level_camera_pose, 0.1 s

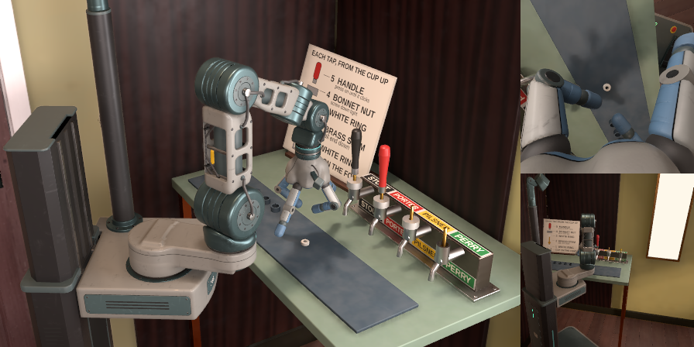R 93 910 1522, -1 100 0, -83 0 56, 27, tips 0 -23 127, 124 0 139, 0 23 127, -124 0 138. Base. Camera 1011, -1 46 89, 100 2 0
R523728630499600500417500556027t500500500i500500500m500500500r500500500 B500500500

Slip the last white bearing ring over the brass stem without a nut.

R523737633500600500418500557028
